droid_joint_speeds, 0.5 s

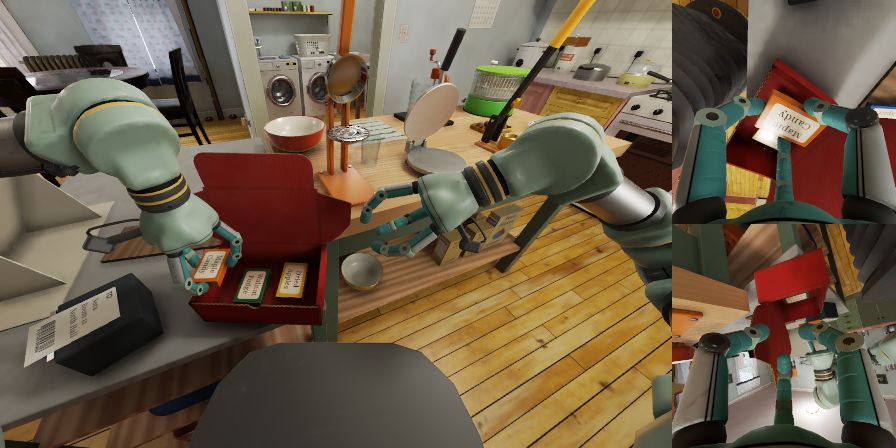R joints 79 52 -51 131 -96 77 109, 384 -70 1020, 11 77 -63, -66 52 53, 39, tips 0 -28 147, 24 14 147, -24 14 147. L joints 116 52 -93 131 -104 114 104, 346 223 962, 0 1 -100, 45 89 0, 51, tips 0 34 146, 28 -16 146, -29 -17 146. Torso joints 243. Base. Head 0 42. Camera 108 0 1285, 74 0 -67, 0 -100 0

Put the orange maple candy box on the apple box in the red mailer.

[0.00, 0.00, 0.00, 0.00, 0.00, 0.00, 0.01, 0.72, 0.000, 0.000, 0.000, 0.000, 0.000, 0.000, 0.000, 0.000, 0.000, -0.12, -0.60, 0.08, -0.26, -0.01, -0.11, 0.24, 0.75, 0.000, 0.000, 0.000, 0.000, 0.000, 0.000, 0.000, 0.000, 0.000, 0.000, 0.000, 0.000, 0.000, 0.00, 0.00]
